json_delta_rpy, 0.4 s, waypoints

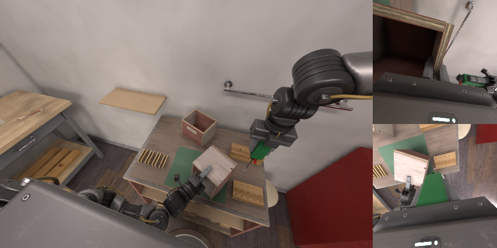R 458 -140 392, 1 0 -100, 2 -100 0, 42. L 431 9 195, 87 -49 0, 0 0 100, 11. Base. Camera 126 25 805, 66 21 -73, 30 -95 0

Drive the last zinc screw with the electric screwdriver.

{"right": {"position": {"x": 4.5, "y": 49.4, "z": -4.5}, "rotation": {"roll": 0.2, "pitch": 0.0, "yaw": 0.0}, "grip": 0.29}, "left": {"position": {"x": 0.1, "y": 0.1, "z": -1.2}, "rotation": {"roll": 0.1, "pitch": -0.3, "yaw": -0.1}, "grip": 0.00}, "base": {"forward": -0.2, "left": 0.0, "turn_left": 0.0}}
